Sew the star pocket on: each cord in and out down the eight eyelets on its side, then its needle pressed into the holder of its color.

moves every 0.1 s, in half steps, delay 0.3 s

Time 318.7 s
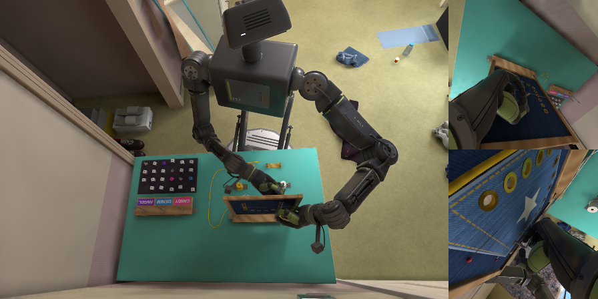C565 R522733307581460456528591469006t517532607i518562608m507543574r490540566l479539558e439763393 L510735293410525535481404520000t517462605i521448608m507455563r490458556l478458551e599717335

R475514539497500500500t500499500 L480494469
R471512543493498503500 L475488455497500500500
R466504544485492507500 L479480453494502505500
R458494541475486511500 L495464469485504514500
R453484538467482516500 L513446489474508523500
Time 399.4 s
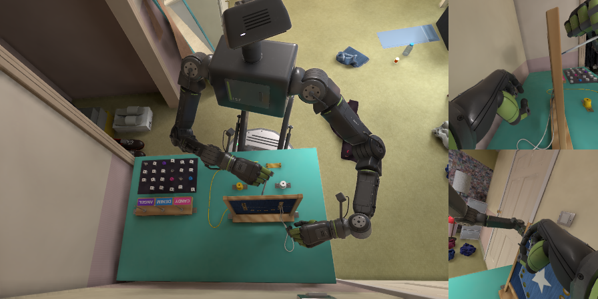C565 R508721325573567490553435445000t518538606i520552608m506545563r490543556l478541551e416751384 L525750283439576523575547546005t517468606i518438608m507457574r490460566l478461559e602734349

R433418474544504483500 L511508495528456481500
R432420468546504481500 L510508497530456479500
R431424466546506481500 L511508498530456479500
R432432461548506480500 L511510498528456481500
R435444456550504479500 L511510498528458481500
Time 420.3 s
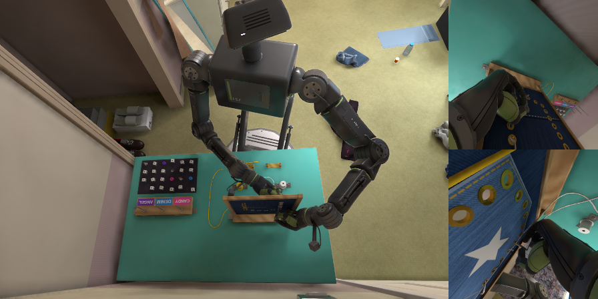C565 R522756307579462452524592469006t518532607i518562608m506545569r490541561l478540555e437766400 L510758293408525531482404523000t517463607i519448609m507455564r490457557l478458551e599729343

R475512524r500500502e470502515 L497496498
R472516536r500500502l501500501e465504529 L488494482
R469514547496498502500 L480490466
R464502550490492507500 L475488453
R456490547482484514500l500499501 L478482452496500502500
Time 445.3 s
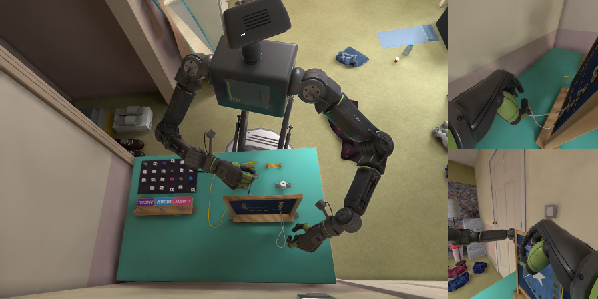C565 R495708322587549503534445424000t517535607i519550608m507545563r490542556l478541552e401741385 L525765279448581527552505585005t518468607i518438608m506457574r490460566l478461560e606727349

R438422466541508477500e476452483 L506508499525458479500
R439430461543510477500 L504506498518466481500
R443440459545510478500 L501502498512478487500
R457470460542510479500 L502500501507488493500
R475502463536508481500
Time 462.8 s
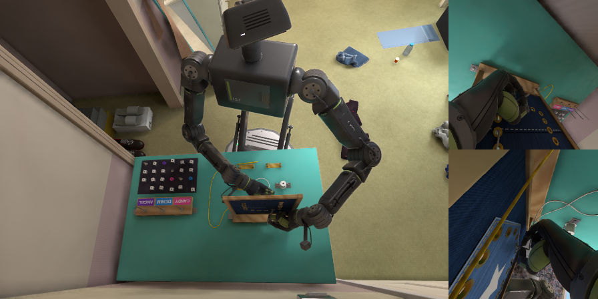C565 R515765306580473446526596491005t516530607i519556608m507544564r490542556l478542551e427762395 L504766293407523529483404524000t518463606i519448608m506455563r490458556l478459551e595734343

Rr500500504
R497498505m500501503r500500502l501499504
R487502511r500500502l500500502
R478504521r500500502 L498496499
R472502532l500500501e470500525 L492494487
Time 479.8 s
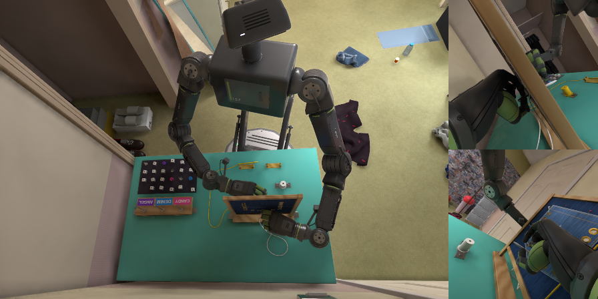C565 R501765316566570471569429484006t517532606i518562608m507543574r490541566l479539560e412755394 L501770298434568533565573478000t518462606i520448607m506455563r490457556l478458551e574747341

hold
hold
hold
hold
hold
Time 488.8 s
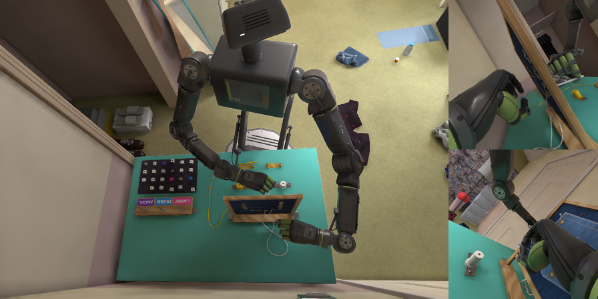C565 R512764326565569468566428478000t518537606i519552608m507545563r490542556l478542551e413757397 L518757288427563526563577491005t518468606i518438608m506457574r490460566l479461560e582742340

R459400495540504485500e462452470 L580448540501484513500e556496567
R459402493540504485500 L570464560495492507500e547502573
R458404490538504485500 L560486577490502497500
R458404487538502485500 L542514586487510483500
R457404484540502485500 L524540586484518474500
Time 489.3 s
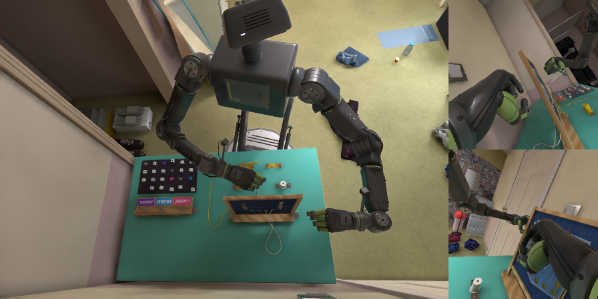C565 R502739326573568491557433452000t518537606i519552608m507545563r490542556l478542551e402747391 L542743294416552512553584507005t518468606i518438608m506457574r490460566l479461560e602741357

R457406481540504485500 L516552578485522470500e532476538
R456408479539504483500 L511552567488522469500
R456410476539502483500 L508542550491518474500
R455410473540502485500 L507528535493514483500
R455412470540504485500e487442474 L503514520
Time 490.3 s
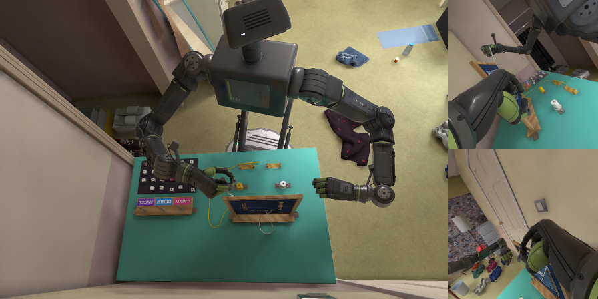C565 R478687313589533530538479410000t517538605i519552608m507545563r490542556l478542551e392718376 L553757321438577517574564480005t518468606i518438608m506457574r490460566l479461560e615734377

R493522475524502490500
R501528488513502495500
R501520498
R500506503
hold
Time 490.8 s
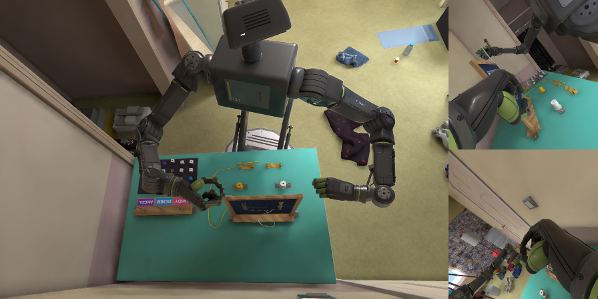C565 R474685305593515535535501406000t517538605i519552608m507545563r490542556l478542551e394716372 L554757321438577517574564480005t518468606i518438608m506457574r490460566l479461560e615734377

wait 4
L499498502
hold
hold
R495502504502500497500
R494504505504500491500
R494504505504500491500
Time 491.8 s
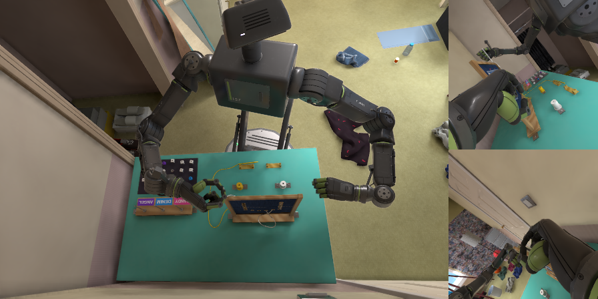C565 R475687304593514534535501406000t517538605i519552608m507545563r490542556l478542551e395718373 L554758321438577517574564480005t518468606i518438608m506457574r490460566l479461560e615734377

R495504504503500492500
R496510502502500494500
R499518502
R499528502500500497500
R496536502498498496500
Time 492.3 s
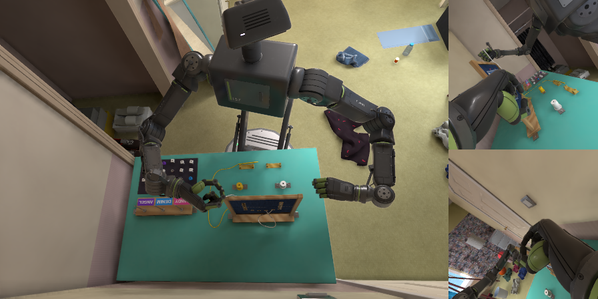C565 R474688305593507535535502406000t517538605i519552608m507545563r490542556l478542551e395721374 L553758321438577517574564480005t518468606i518438608m506457574r490460566l479461560e615734377

R494554501498498496500
R496564499498500496500
R497568498499500494500e511538515
R497564498497498493500e514534515
R496558499498498496500
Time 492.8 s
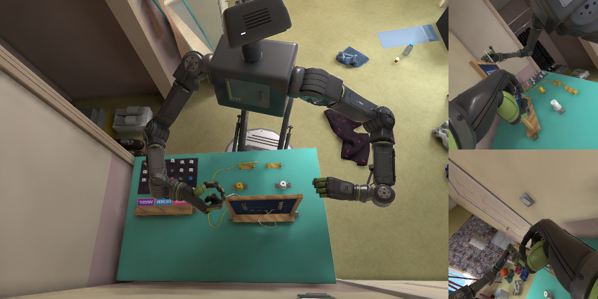C565 R473696305593504535535499407000t520538605i519552608m507545563r490542556l478542551e397727376 L554757322438577517574564480005t518468606i518438608m506457574r490460566l479461560e615734377

R496546502500498497500
R496532502
R499518502500500500500
hold
R498510503
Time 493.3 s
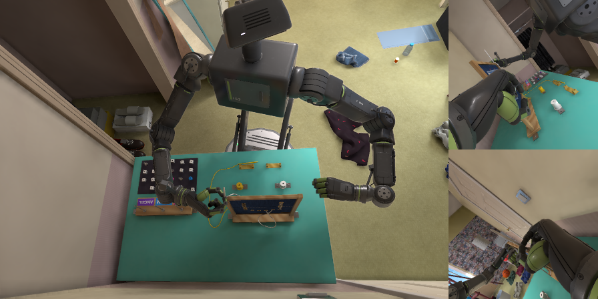C565 R473708304593500536536495407000t520538606i519552608m507545563r490542556l478542551e400734379 L554758321438577517574564480005t518468606i518438608m506457574r490460566l479461560e615734376

R498506503t498509495i502491494r500501500
R495490507500502500500
R495468511501504498500
R492436514500508497500
R492412519498510496500
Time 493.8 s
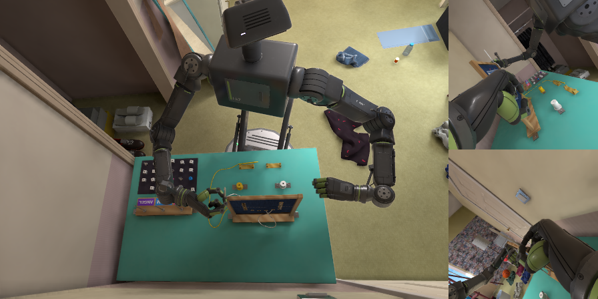C565 R473708304593500536536495407000t519538606i519552608m507545563r490543556l478542551e400735379 L554758321438577517574564480005t518468606i518438608m506457574r490460566l479461560e615734376

R491400523498510496500
R493396524498510496500e466454500
R493394524498510496500 L499498502
R491396526499512494500
R492396529499512494500
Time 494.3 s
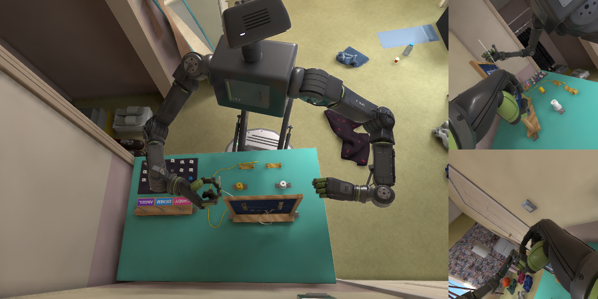C565 R471688308596498529528493404000t519538606i519552608m507545563r490543556l478542551e395730380 L553757321438577517574564480005t518468606i518438608m506457574r490460566l479461560e615734377

R494396533498510496500
R496396534498510496500
R496396534499512494500e471424509
R496398537499512494500
R496398537498512496500
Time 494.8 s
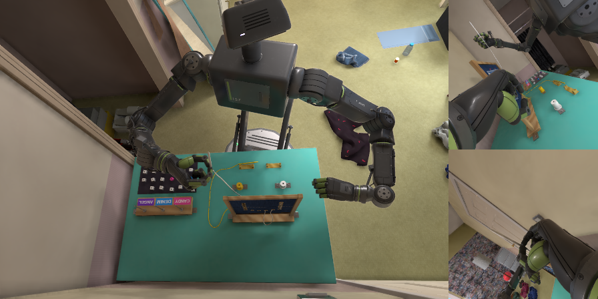C565 R470661315598495519518491402000t519538606i519552608m507545563r490543556l478542551e386715381 L553757321438577517574564480005t518468606i518438608m506457574r490460566l479461560e615734377

R498398538498512496500
R500400542499510494500
R500408542501510496500
R499418536500510497500
R499436529498508496500t498509495e497446518
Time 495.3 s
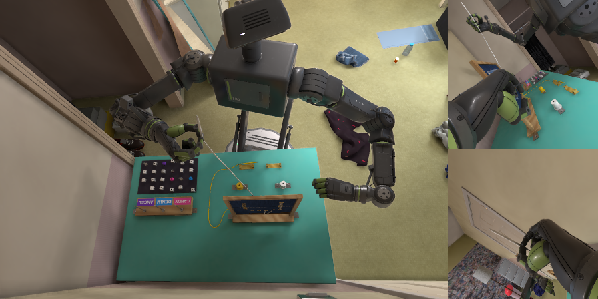C565 R470633324599491508507489401000t519538606i519552608m507545563r490543556l478542551e380694384 L553758321438577517574564480005t518468606i518438608m506457574r490460566l479461560e615734376

R498456520500506497500
R498478513
R498492506
R498498503
hold
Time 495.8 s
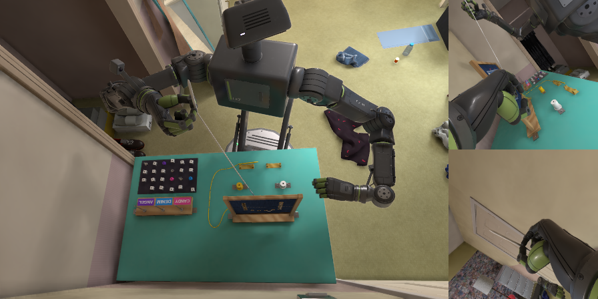C565 R470617330599488500499489401000t518538606i519552608m507545563r490543556l478542551e378678389 L553758321438577517574564480005t518468606i518438608m506457574r490460566l479461560e615734376

hold
hold
R498498506
hold
R497498505
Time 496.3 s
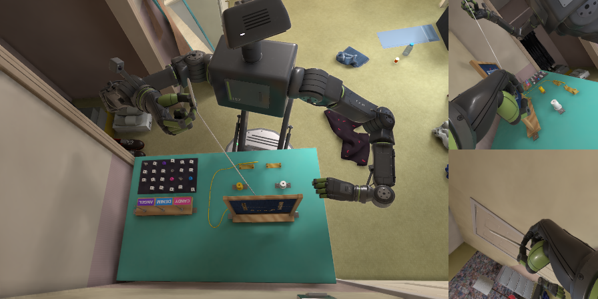C565 R470616330599488500499489401000t518538606i519552608m507545563r490543556l478542551e378677389 L553758321438577517574564480005t518468606i518438608m506457574r490460566l479461560e615734376

hold
hold
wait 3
R497494505
R497490505
R497488508
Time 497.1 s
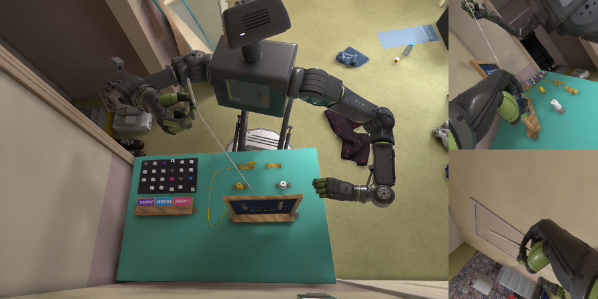C565 R470616331599488500499489401000t518538606i519552608m507545563r490543556l478542551e378677389 L553758321438577517574564480005t518468606i518438608m506457574r490460566l479461560e615734376

R497486508
R498498506
hold
hold
R498498503
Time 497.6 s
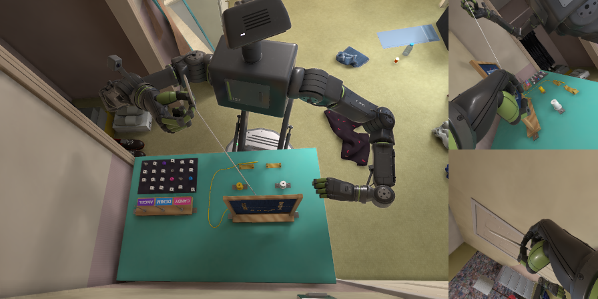C565 R470615331599488500499489401000t516538606i519552608m507545563r490543556l478542551e378677389 L554758321438577517574564480005t518468606i518438608m506457574r490460566l479461560e615734376

hold
hold
R498498503
R497494505
R495490507
R495488507
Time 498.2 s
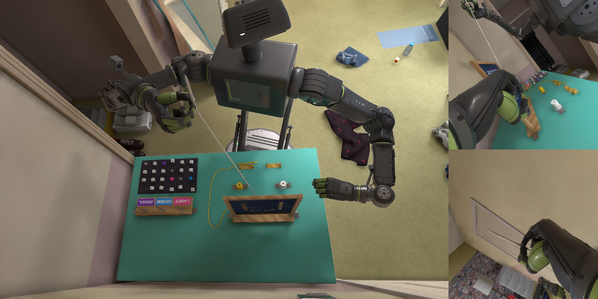C565 R470615331599488500499489401000t516538606i519552608m507545563r490543556l478542551e378677389 L553758321438577517574564480005t518468606i518438608m506457574r490460566l479461560e615734376

R499498504
R499502504
hold
hold
hold
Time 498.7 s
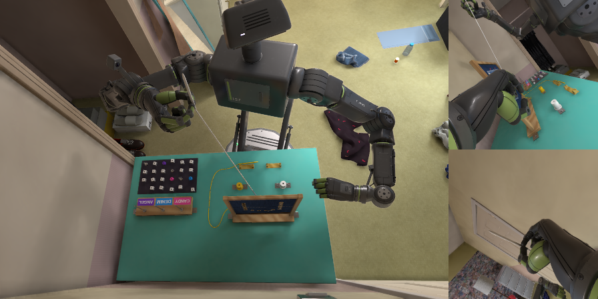C565 R470615331599488500499489401000t516538606i519552608m507545563r490543556l478542551e378677389 L554758321438577517574564480005t518468606i518438608m506457574r490460566l479461560e615734376

hold
R506514502493500510500
R514534500485502521500
R526558499477502533500
R531574498472502539500
R534582497469502544500
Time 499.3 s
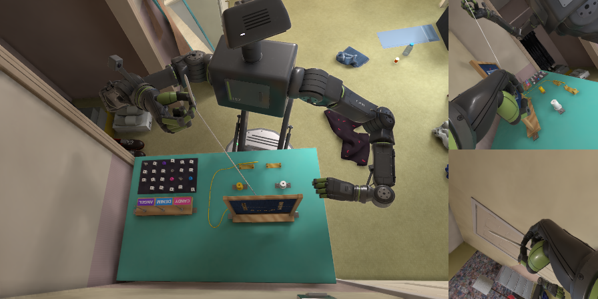C565 R471617331600493500499486401000t516538606i519552608m507545563r490543556l478542551e379678388 L553758321438577517574564480005t518468606i518438608m506457574r490460566l479461560e615734376

R534582497466502544500
R536582498466500544500e504510491
R536584498463496545500e505510489
R534584497463494545500
R533584494463494542500
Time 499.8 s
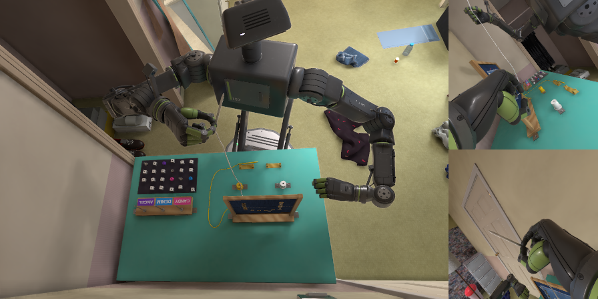C565 R479638329596526496507462408000t516538606i519552608m507545563r490543556l478542551e379682385 L553758321438577517574564480005t518468606i518438608m506457574r490460566l479461560e615734376

R535584493461494541500
R536584494461492541500
R536584494462490539500
R537584492460488538500e520512475
R540586492459488537500e520510475
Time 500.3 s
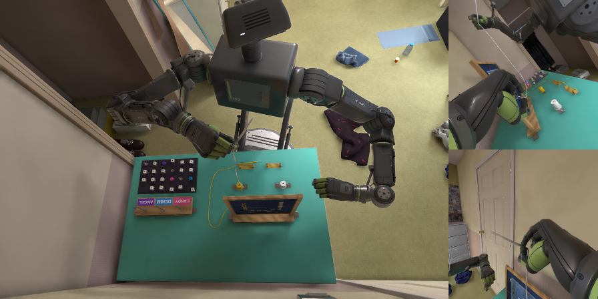C565 R488663326579559485531440427000t516538606i519552608m507545563r490543556l478542551e382686381 L554758321438577517574564480005t518468606i518438608m506457574r490460566l479461560e615734376

R543588491459488537500e524518470
R546590491458486534500e530526465
R547592492458486534500
R546594494458486534500
R547594496460486533500
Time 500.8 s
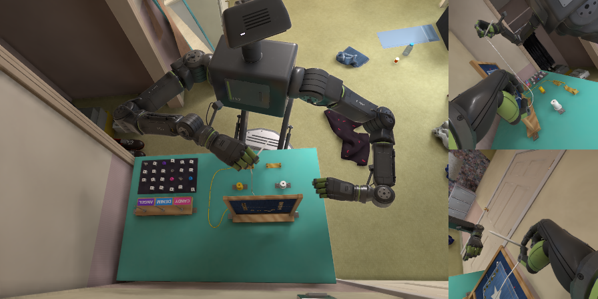C565 R499690322555575464564434460000t516538606i519552608m507545563r490543556l478542551e389692372 L554757321438577517574564480005t518468606i518438608m506457574r490460566l479461560e615735376

R546598498459488530500
R546598501459490530500
R545598505459490530500
R542600510457492529500
R540602516456494530500t502509495
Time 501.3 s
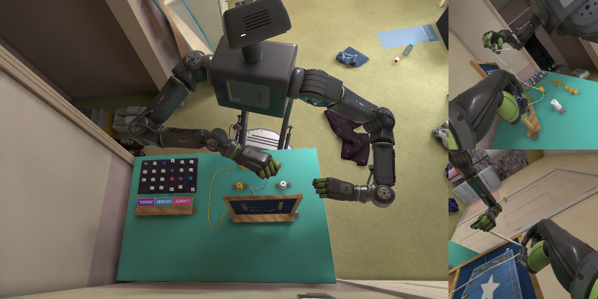C565 R512716319538571441585448493000t516538606i519552608m507545563r490543556l478542551e400706364 L554758321438577517574564480005t518468606i518438608m506457574r490460566l479461560e615735376

R538600522454496531500
R534594532452500530500
R530588541451506527500
R522572548452512522500e552594547
R513554551456516520500
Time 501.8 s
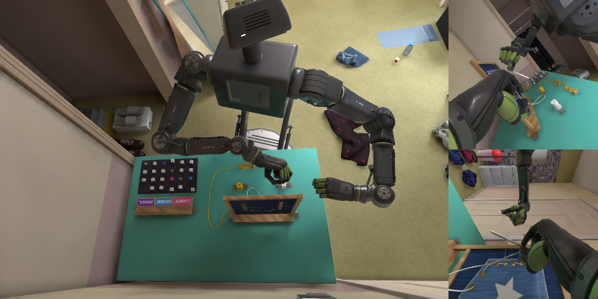C565 R522741321526553419595473513000t517538606i519552608m507545563r490543556l478542551e411724364 L554758321438577517574564480005t518468606i518438608m506457574r490460566l479461560e615735376

R505532545465516514500
R500518534476514510500
R499506519488508503500
hold
R497498500500500500500
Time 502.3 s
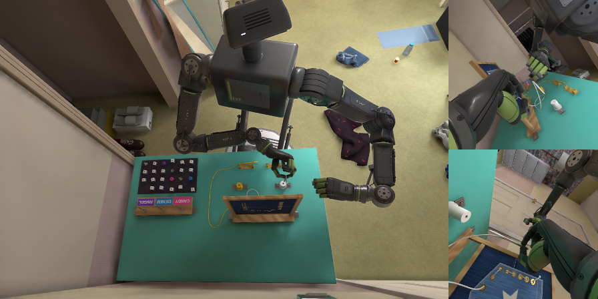C565 R527758332507519402600499507000t517538606i519552608m507545563r490543556l478542551e424749377 L554758321438577517574564480005t518468606i518438608m506457574r490460566l479461560e615734376

hold
hold
hold
hold
hold
